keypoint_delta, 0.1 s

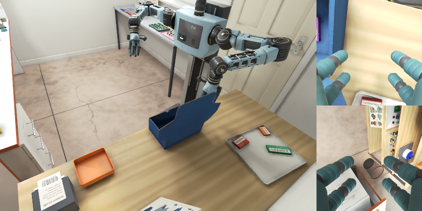R -138 561 1176, 2 82 -57, 39 -53 -75, 40, tips 19 -28 131, 19 28 131, -19 27 131, -19 -28 131. L 296 606 727, 0 100 -2, 72 2 70, 58, tips 18 37 131, 19 -37 131, -19 -37 131, -19 37 131. Base. Camera 1513, 4 66 75, 100 -5 0

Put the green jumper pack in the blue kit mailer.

R500500500498502503501498497t500500500i500500500m500500500r500500500 L585499507495499516507502494t500500500i500500500m500500500r500500500 B500500500
